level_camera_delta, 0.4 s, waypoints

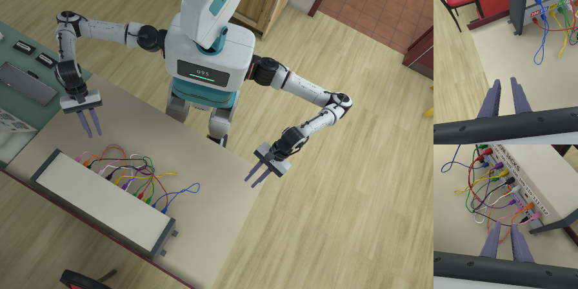R -330 1071 458, 18 86 -47, -94 0 -34, 24. L 281 1069 287, -35 86 -37, -72 0 70, 24. Base. Camera 2099, 13 92 37, 99 -13 0

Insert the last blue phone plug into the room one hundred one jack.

R500500500500500500500 L557500516501504500500 B500500500
